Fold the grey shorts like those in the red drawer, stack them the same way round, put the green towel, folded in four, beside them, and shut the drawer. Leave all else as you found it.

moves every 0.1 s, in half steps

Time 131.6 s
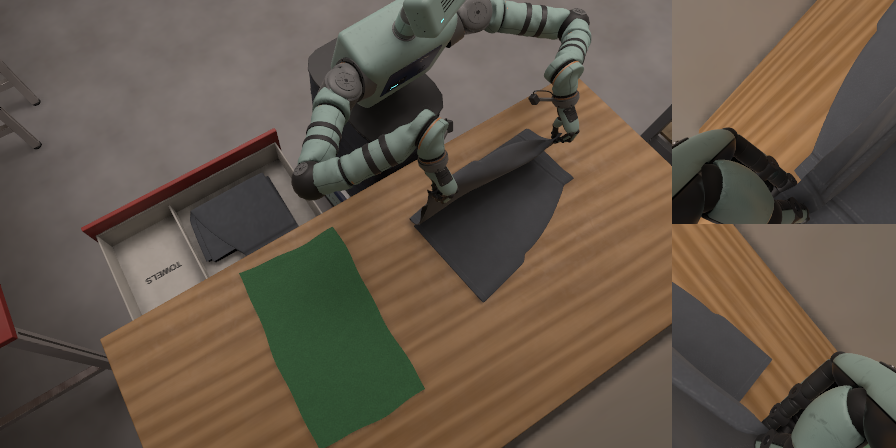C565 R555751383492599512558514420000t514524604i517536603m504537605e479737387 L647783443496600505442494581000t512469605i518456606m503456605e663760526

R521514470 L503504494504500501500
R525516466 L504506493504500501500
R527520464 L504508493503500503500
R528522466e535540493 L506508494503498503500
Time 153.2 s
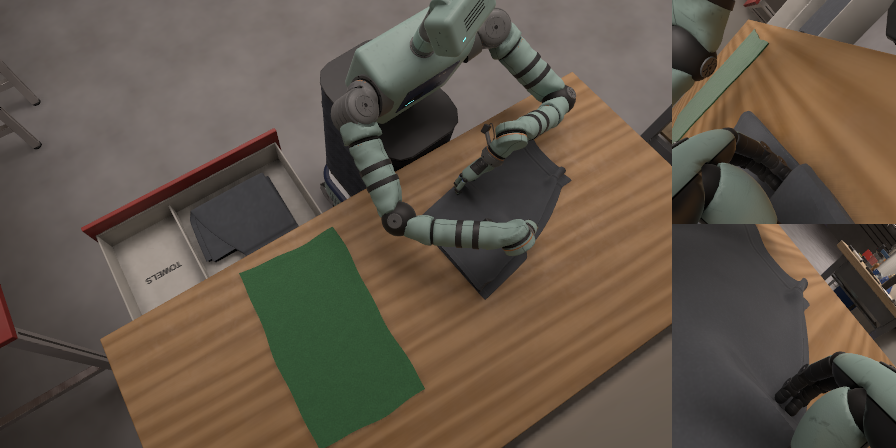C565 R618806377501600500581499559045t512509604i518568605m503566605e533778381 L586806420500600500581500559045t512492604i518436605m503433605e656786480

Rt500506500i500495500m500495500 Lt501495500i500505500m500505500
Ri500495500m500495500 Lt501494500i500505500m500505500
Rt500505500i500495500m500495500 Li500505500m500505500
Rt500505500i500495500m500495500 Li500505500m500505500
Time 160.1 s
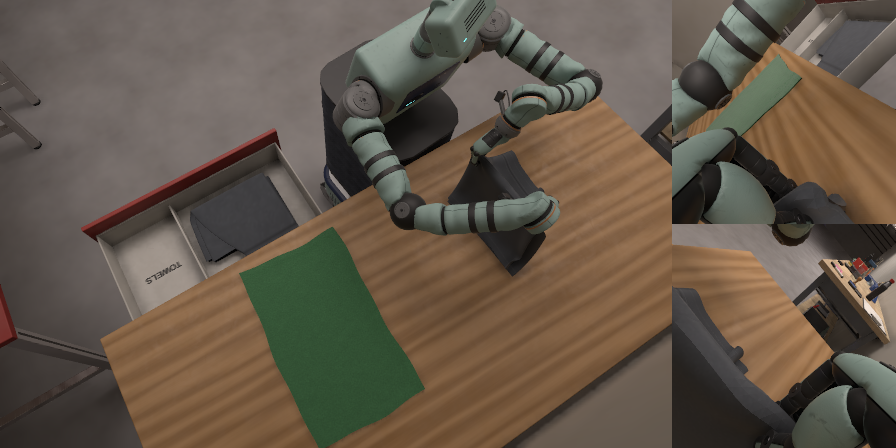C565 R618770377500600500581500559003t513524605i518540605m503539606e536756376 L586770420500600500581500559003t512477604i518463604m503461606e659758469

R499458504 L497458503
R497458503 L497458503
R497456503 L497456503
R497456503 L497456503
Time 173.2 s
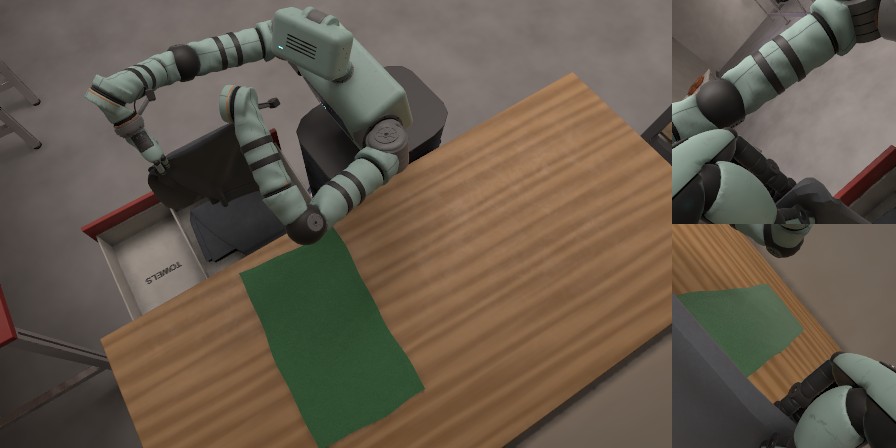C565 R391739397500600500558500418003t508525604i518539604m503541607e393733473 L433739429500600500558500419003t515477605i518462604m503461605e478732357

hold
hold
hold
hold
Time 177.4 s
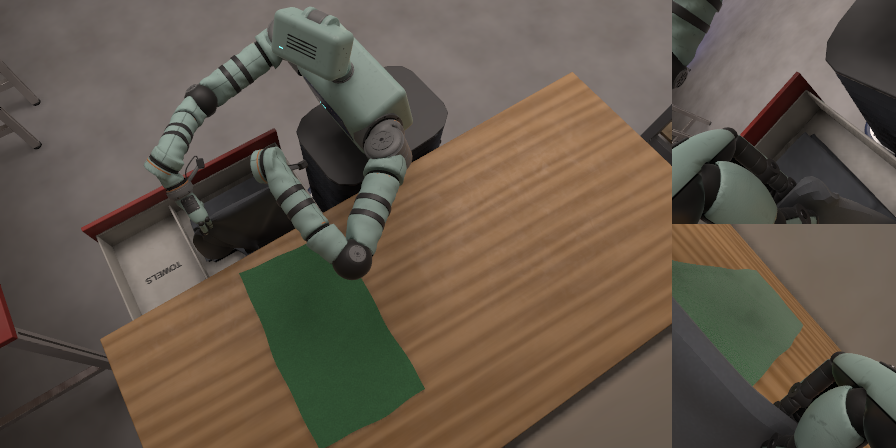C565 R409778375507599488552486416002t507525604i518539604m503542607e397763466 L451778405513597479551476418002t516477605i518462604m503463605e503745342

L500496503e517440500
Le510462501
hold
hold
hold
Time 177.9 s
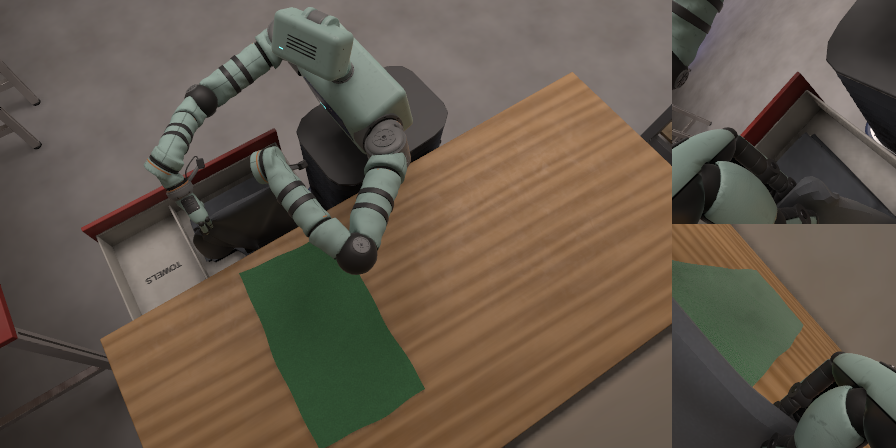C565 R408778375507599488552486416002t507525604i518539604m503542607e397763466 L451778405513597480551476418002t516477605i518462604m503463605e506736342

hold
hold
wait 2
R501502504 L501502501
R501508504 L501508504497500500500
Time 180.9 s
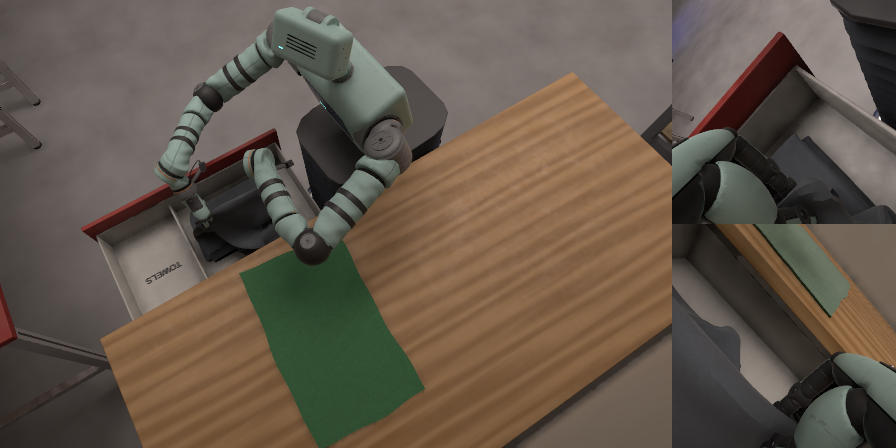C565 R395816396500600499553499415002t507525604i518538604m503542607e395783485 L438816426515596475550471419002t516477605i518462604m503463605e480761355

R490522521509500506500 L490524521506500503500
R490522521509500506500 L490524521506500503500
R489524520509500506500 L490522521504500504500
R489524520509500506500 L490522521504500504500
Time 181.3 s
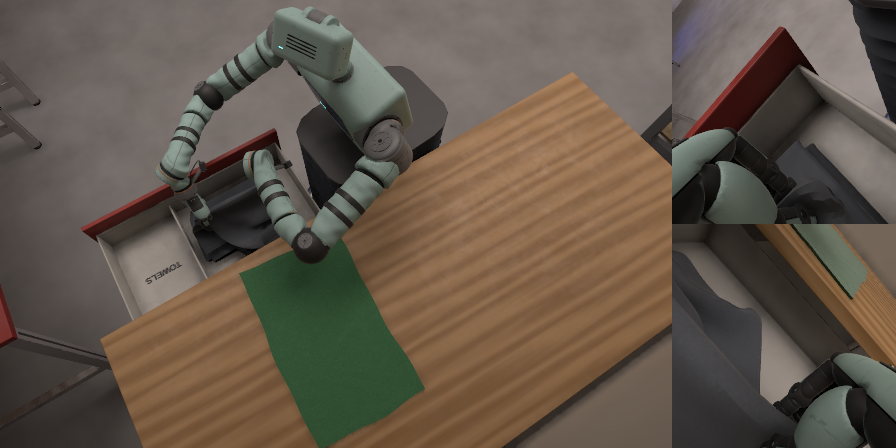C565 R393822400497600506553507415002t507525604i518538604m503542607e394784487 L435822431513597479551475418002t516477605i518462604m503463605e478767358

R490522521509500506500 L489522520504500504500
R490522521509500506500 L489524520504500504500
R489522520509500506500 L490524521504500504500
R489522520509500506500 L490524521504500504500
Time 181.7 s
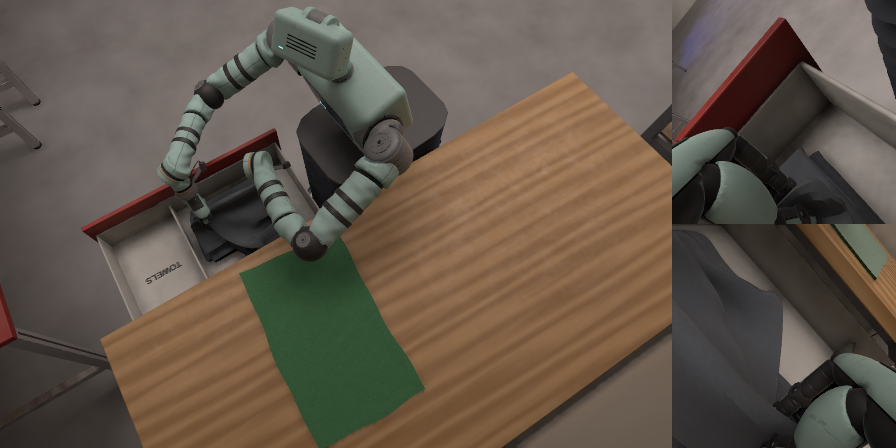C565 R390828405493599512552514416002t507525604i518538604m503541607e394785489 L432828435511598482552479417002t516477605i518462604m503463605e477773361

R490524521509500506500 L489522520504500504500
R490524521509500506500 L490522521506500503500
R489522520506500506500 L490524521506500503500
R489522520506500506500 L492524520504500504500
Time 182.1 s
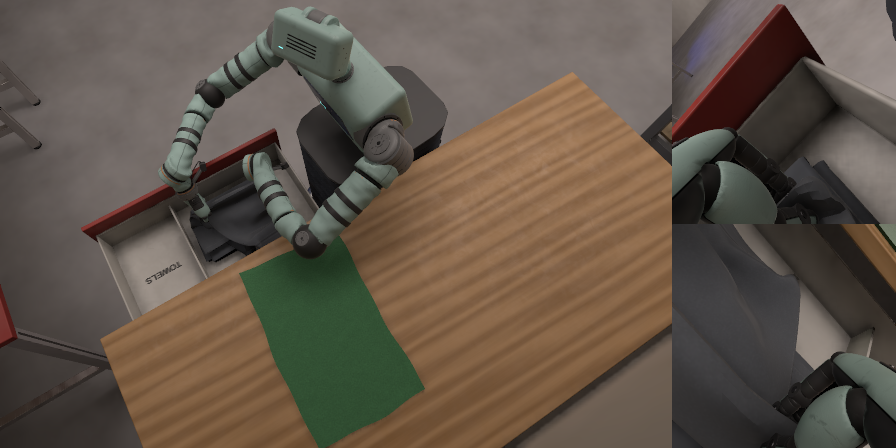C565 R387834410489598517551521417002t508525604i518538604m503541607e394787491 L429834440509599486552483416002t516477605i518462604m503463605e476779365

R492520517507500504500 L492520517503500503500e503528517
R494516514507500504500 L493516516503500503500
R496512513 L496512510503500503500
R497508509503500503500 L497508509
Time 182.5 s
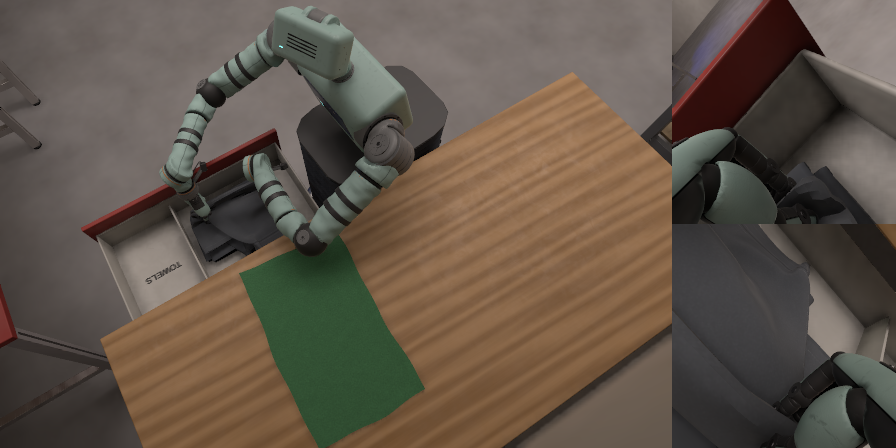C565 R385838413487597521551525418002t507524604i518538604m503541607e395787492 L428838443508599488552486416002t516477605i518462604m503463605e476784368

R499502504
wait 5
L503498500
hold
L501498499
L501498499
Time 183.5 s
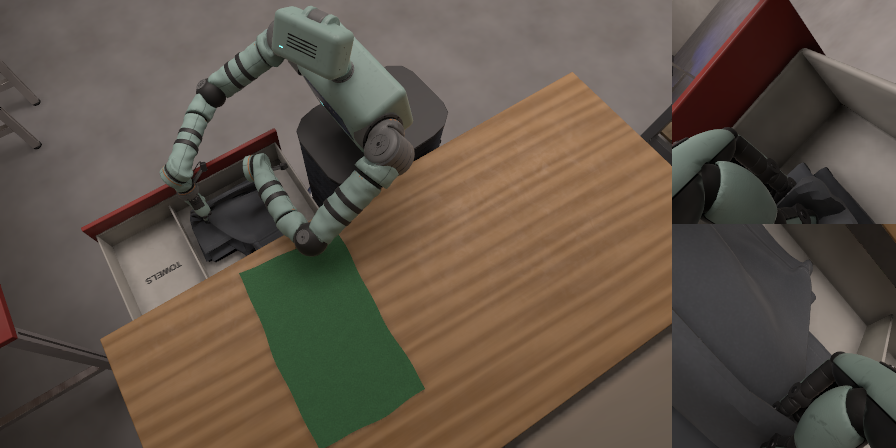C565 R385838413486597522551526418002t507524604i518538604m503541607e395787492 L427838443508599488552486416002t516477605i518462604m503463605e476784369

hold
hold
R503492497499500499500 L504492499
R506486494497500497500 L506486494
R508480491494500497500 L508480491499500499500
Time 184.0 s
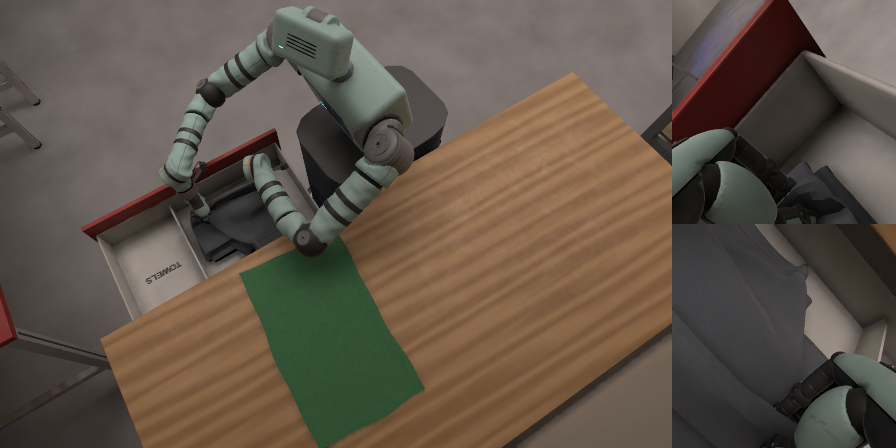C565 R386837412487597520551524417002t507525604i518538604m503541607e395787492 L428837442508599488552485416002t516477605i518462604m503463605e477784368

R508474489493500496500 L511474489496500499500
R513466484491500494500 L514466483494500497500
R515460479490500493500 L515462479496500496500
R517458477491500494500 L517460477497500497500
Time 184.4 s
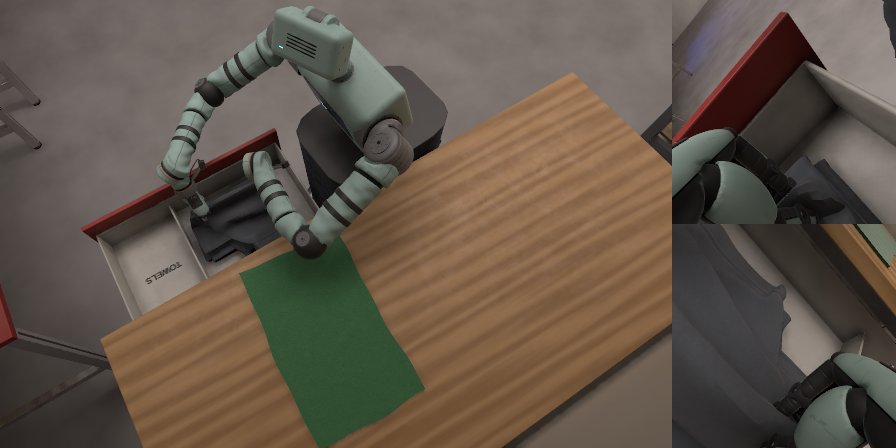C565 R388830408492599513552516416002t507525604i518538604m503541607e394786491 L431830438510598484552482417002t516477605i518462604m503463605e477778364

R518458476491500494500 L517458474497500497500
R518456473491500494500 L518456473497500497500
R518456473493500496500 L520458472
R520456474493500496500 L520458472
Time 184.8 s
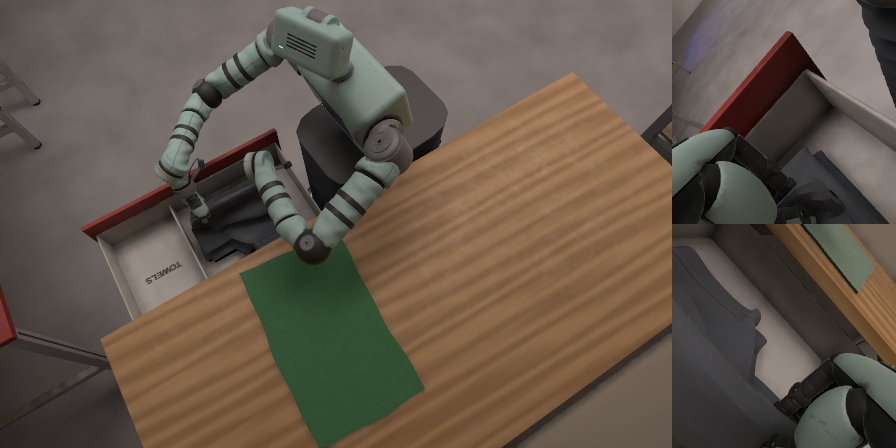C565 R392821402495600508552509415002t507525604i518538604m503541607e394783488 L435821431510598483552480417002t516477605i518462604m503463605e479770358

R520454472493500496500 L521456470
R522452469494500497500 L522452469
R525452466494500497500 L525452466
R525452463494500497500 L527452462
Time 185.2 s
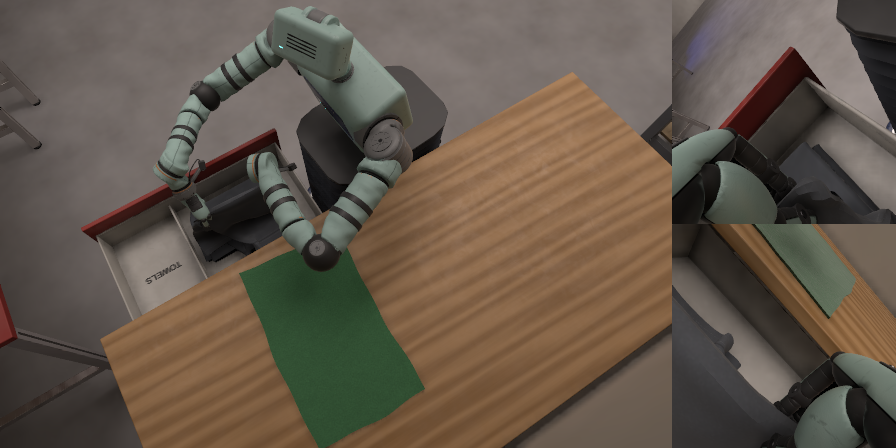C565 R397811394498600503552504415002t507525604i518538604m503542607e394779483 L439811424510598483552480417002t516477605i518462604m503463605e485762352

R527450462494500497500 L525450460500502500500
R527448462494500497500 L527450462501500501500
R527450462 L528452460503500500500
R527452462497500500500 L527452462503500500500
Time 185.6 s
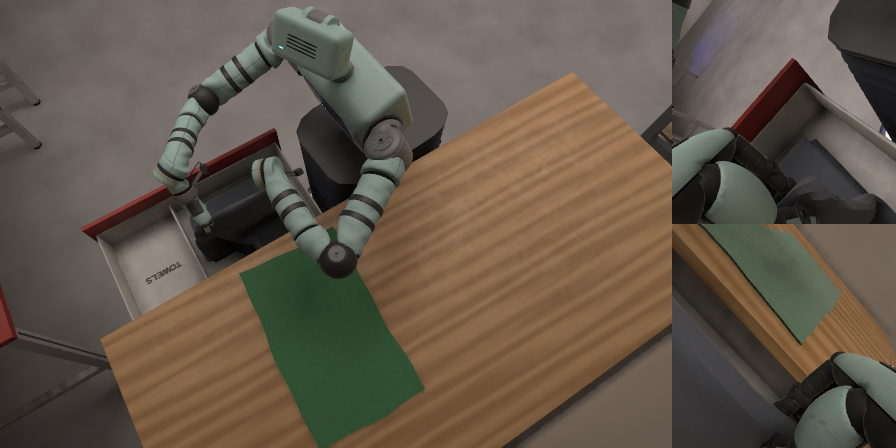C565 R402802386500600501552501415002t507525604i518538604m503542607e395773475 L444802416509598484552482416002t516477605i518462604m503463605e495754345

R527450462 L525452460503500500500
R527448462 L528450460503500500500
R528446460 L528448460503500503500
R528446460 L527448459506500503500
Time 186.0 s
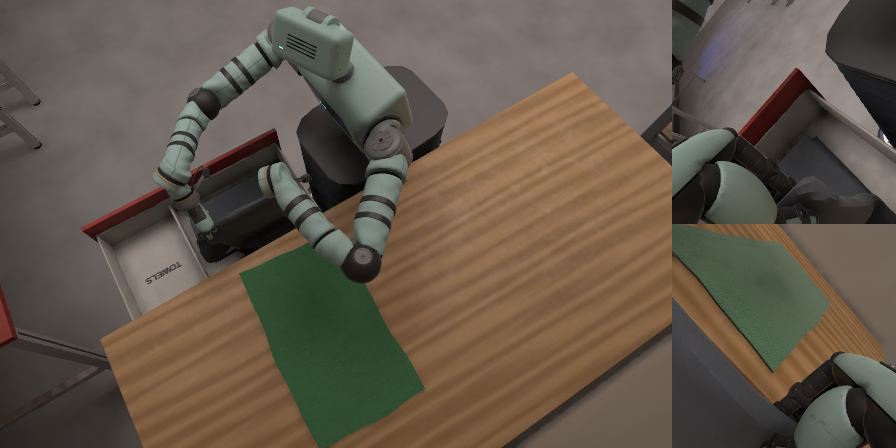C565 R408789375500600500552500415002t507525604i518538604m503542607e399765465 L451789405507599488552486416002t516477605i518462604m503463605e509747340

R527448462 L527450459506500503500
R525456466 L524456464504500501500
R521466473 L520466472503500500500
R513482482497500500500 L514484480
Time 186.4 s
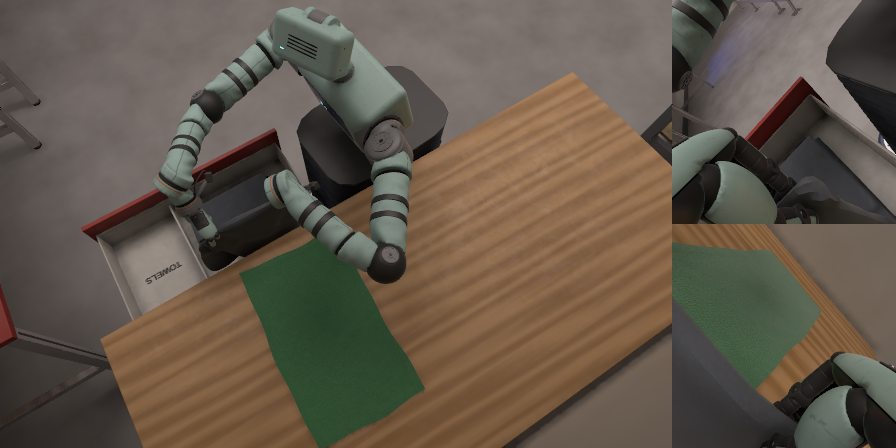C565 R413781367500600500552500415002t507525604i518538604m503542607e404758456 L456782397505599491552490415002t516477605i518462604m503463605e522742339

R508500489496500499500 L508502489499500499500
R506516494494500497500 L506518494496500499500
R504528499494500497500 L504528499493500496500
R500532506494500497500 L500532506491500494500
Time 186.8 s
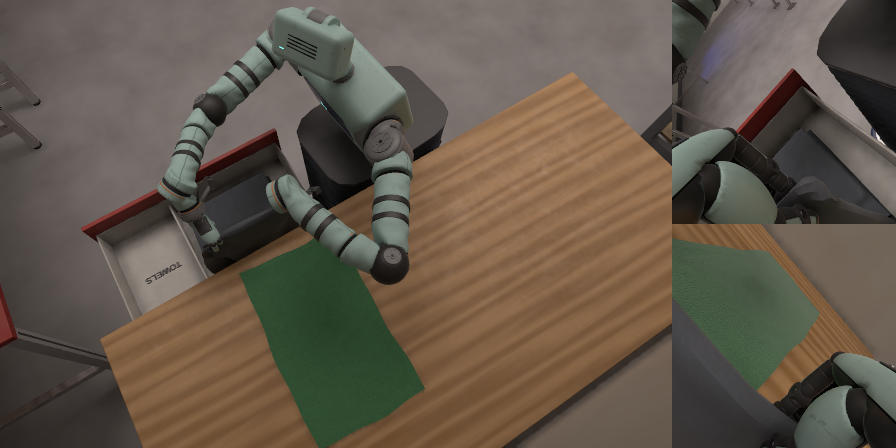C565 R414787365501600497552496415002t507525604i518538604m503542607e406760456 L457787395508599488552485416002t516477605i518462604m503463605e523743338

R494530514493500496500 L494530514491500494500
R489530523491500494500 L490530521489500494500
R488530527493500496500 L486530526489500494500
R488530527493500496500 L485530527489500494500
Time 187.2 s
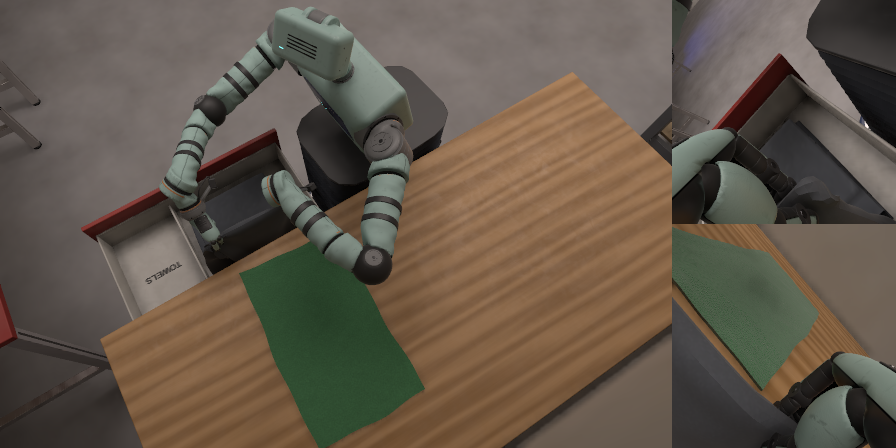C565 R412794369505599491552490415002t507525604i518538604m503542607e403769462 L454795399512597480551477417002t516477605i518462604m503463605e514746339

R486530526 L486530528491500494500
R486530526497500497500 L488530527493500496500
R486530528497500497500 L488530527491500497500
R485528530497498497500 L485528530494500497500
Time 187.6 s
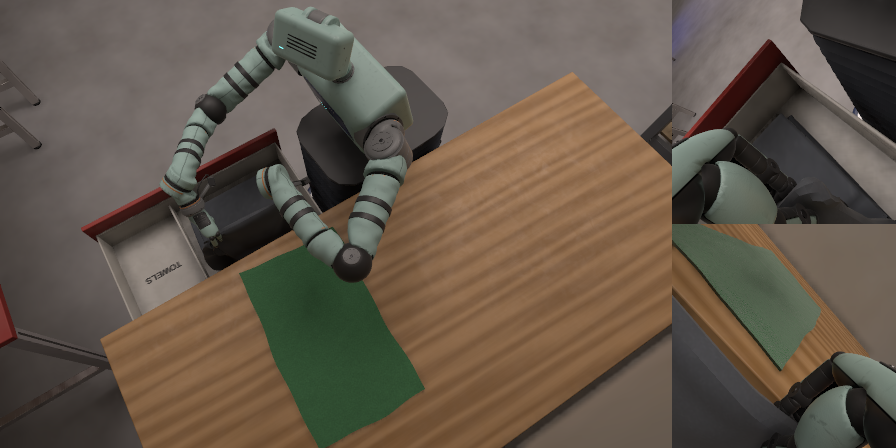C565 R408802375507599488552487416002t507525604i518538604m503542607e400776468 L451802405516595474550470419002t516477605i518462604m503463605e503750342

R485526530 L483528531
R483526531501500501500 L483526531
R483526531503500503500 L483524531499500501500
R482524533507500504500 L482524533
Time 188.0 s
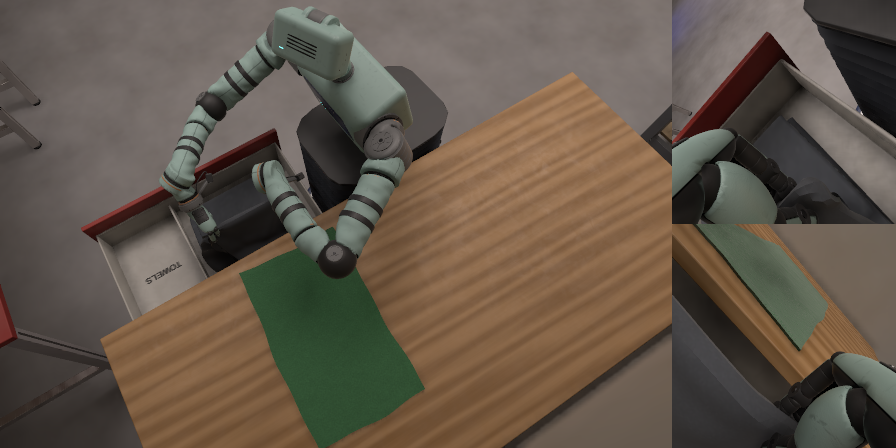C565 R404809381506599490552488415002t507525604i518539604m503542607e399781474 L447809411517595474550469419002t516477605i518462604m503463605e495755345

R483524534509500506500 L483524534
R482524533509500506500 L483526534e468534521
R482524533509500506500 L483526534e469536523
R482526533509500506500 L482524533501500501500
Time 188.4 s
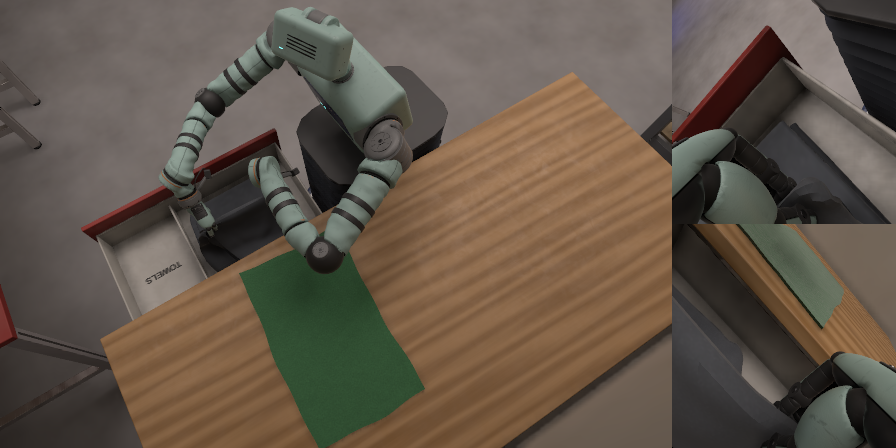C565 R400815389501600496552496415002t507525604i518539604m503542607e397783479 L443815419517595474550469419002t516477605i518462604m503463605e487761350

R482526533510500504500 L482524533503500503500
R483526531510500504500 L483526534504500504500
R483526531509500506500 L483528531504500504500
R483524531510500507500 L483526531507500504500
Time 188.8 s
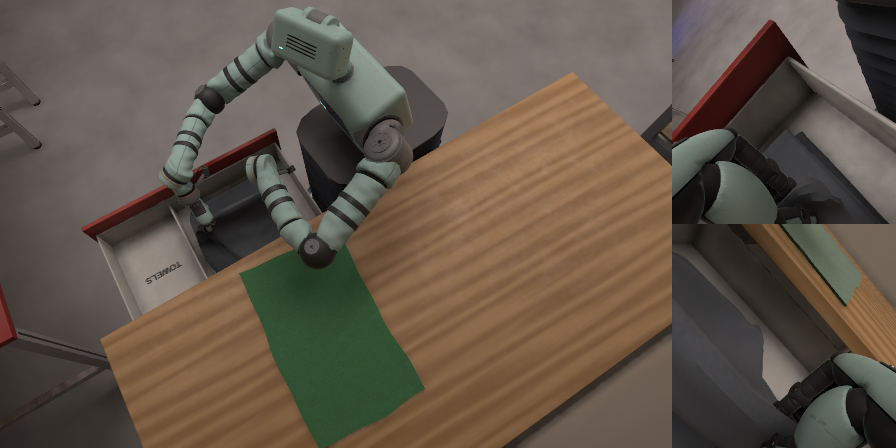C565 R396822396497600503552504415002t507525604i518538604m503542607e396784484 L438822426515596477551473418002t516477605i518462604m503463605e482768355

R483526531510500507500 L483526531509500506500
R485526530509500506500 L483526531506500506500
R485524530509500506500 L485526530506500506500
R485524530509500506500 L485524530506500506500
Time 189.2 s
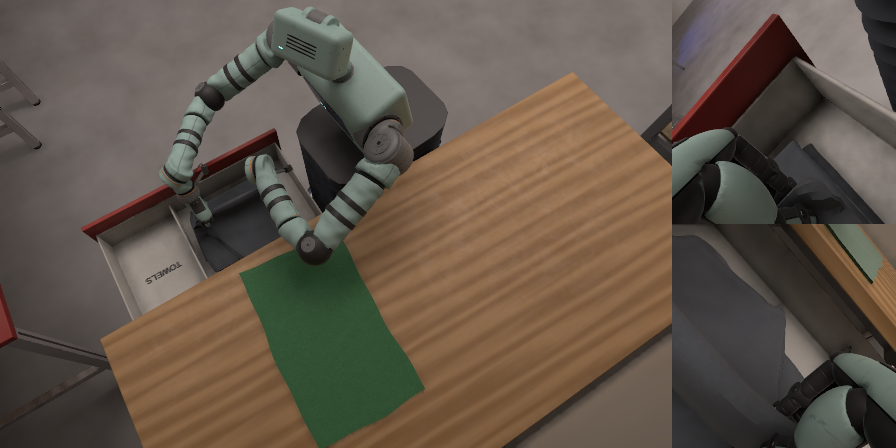C565 R391828403493599510552512415002t507525604i518538604m503542607e395785487 L434829433512598482552478417002t516477605i518462604m503463605e480775360

R485524530510500504500 L485524530504500504500
R485524527509500506500 L486524528504500504500
R485524527509498506500 L485524527504500504500
R485522527509498506500 L486522526504500504500
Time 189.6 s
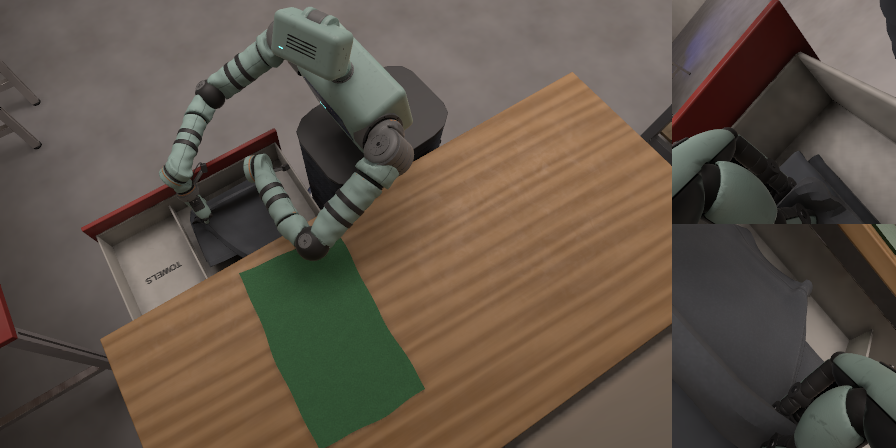C565 R388835409489598516552519417002t508525604i518538604m503541607e395787490 L430835439510598485552482416002t516477605i518462604m503463605e478781365

R486520526509500506500 L486520526506500503500
R489518523507500504500 L489518523
R492516520506500503500 L492516520503500503500
R494512514 L494512514
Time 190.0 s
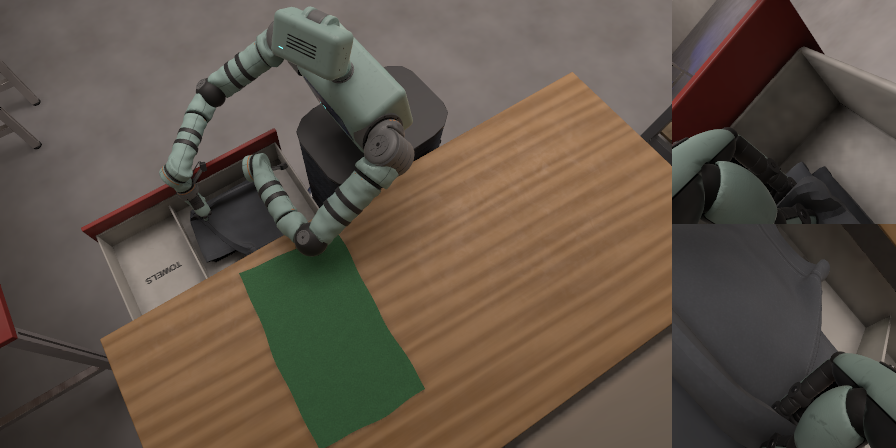C565 R385839413487597521551524418002t508525605i518538604m503541606e394788492 L427839443508599487552485416002t516477605i518462604m503463605e477786369

R496506510503500503500 L496506510
R496504507 L497502506501500501500
hold
L501500501
hold
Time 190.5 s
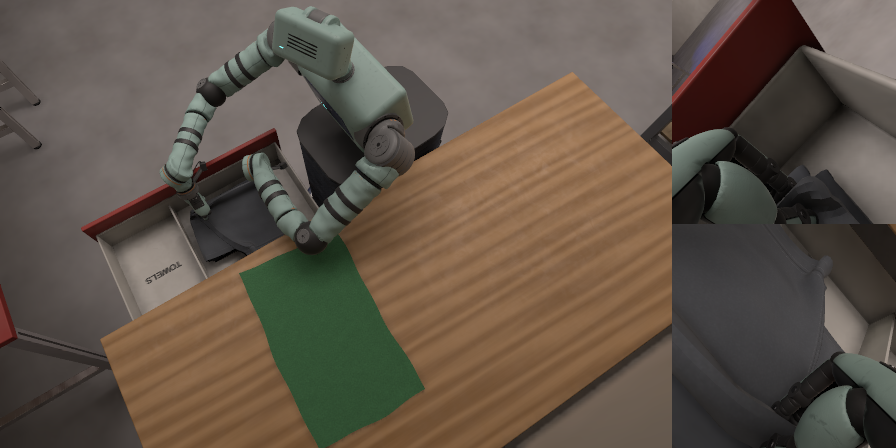C565 R384840414486597521551526418003t508524605i518538604m503541606e394788493 L427840445508599488552485416002t516477605i518461604m503463605e476787371

hold
hold
hold
hold
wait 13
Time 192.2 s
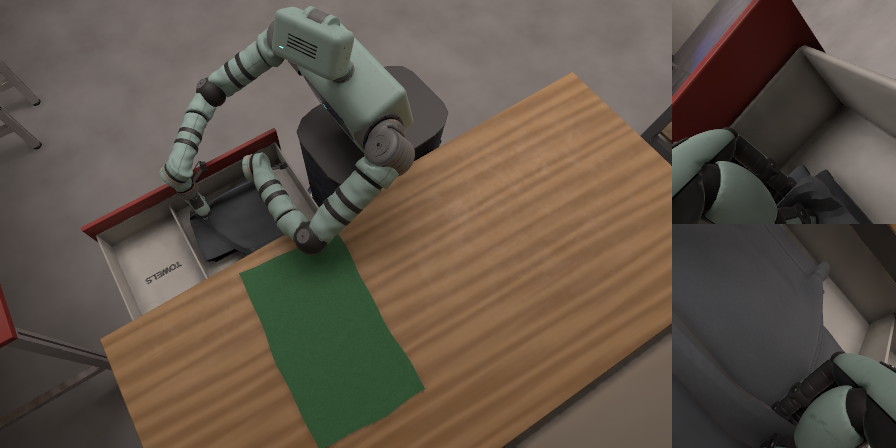C565 R384840414486597522551526418003t508524605i518538604m503541606e394788493 L427840445508599488552485416002t516477605i518461604m503463605e476787371

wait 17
Ri496478486
Rt508531486i498486492m501493494 Lt500469487i498514492m501504496
Rt506510497i500508500m500511500 Lt498490497i500491501m500488501
Rt505492500i500522502m501519500 Lt496507500i500477502m500475501
Rt505487500i500525501m501522500 Lt496512500i500478501
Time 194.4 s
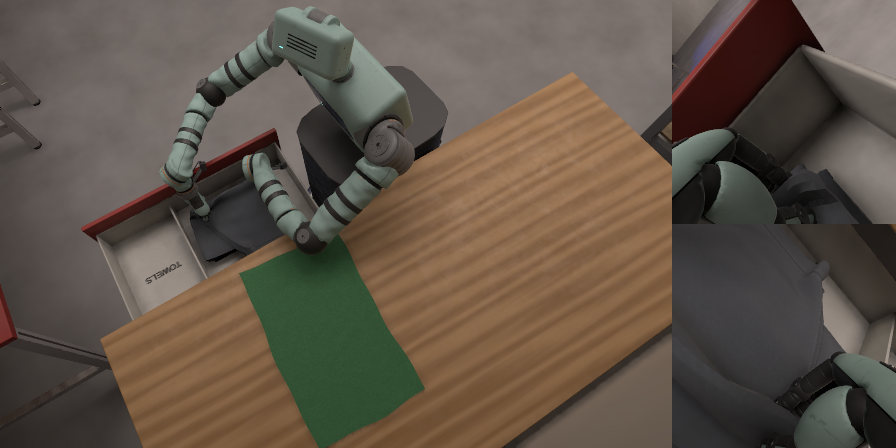C565 R384840414486597522551526418010t510526604i518547605m503549605e394788493 L427840445508599488552485416010t515475604i518452606m504451606e476787371

Rt504484500i499524499m501520499 Lt497516500i500478498m499484499
Ri499521499m501517499 Li500489499m500491499
Rt500497500i499518498m501514499 Lt500503500i500496499m500496499
Rt499501500i500515499 Lt500499500i500501500m500498500
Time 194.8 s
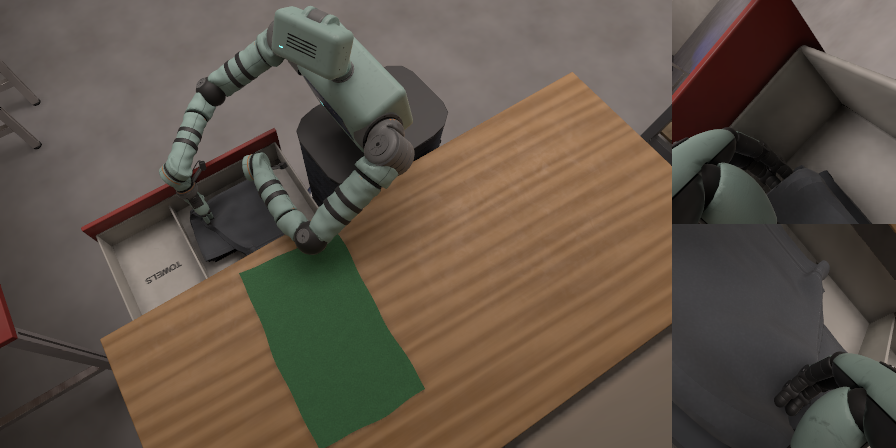C565 R384839415486597522551526418043t514511604i517565604m504568604e394788493 L427840445508599488552486416043t512489604i518432605m503435605e476787371

L501498499
Rt500503500i500507501m500507501
R504498499503500500500t500509500i500497502m500500502 L501494499501500501500
R504494499504500501500t501515498i500490501m500496501 L500488500
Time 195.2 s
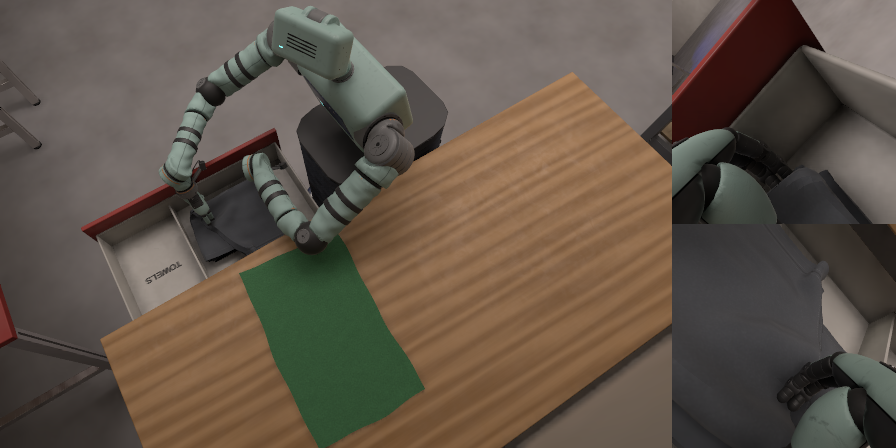C565 R384839415486597522551526418042t513515604i517568604m504571604e394787493 L427840445507599488552486416041t513487604i518434605m503434605e477787370

R504488499504500504500t501521496i500486500m500493501 L500482503503500503500
R501480501504500504500t501514497m500494500 L501478504
R501472501506500503500t500505499i500495500 L501474504503500503500
R504468501t500498501m500496500 L500470503504500501500
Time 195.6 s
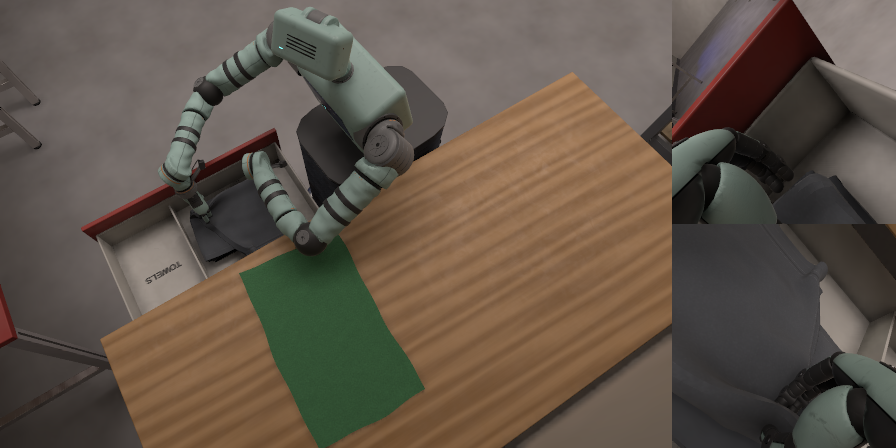C565 R384836415484595525550530419015t514532601i517556604m504564604e393785492 L426836445506599490553489416041t513487604i518434605m503434605e476785369

R503468500t499496502 L501468501504500501500
R503468500t499496502i501501501m499499501 L503468500503500503500
R504466499t499497501 L504470499
R504468499t499487501i500507501m500502501 L501470499501500501500
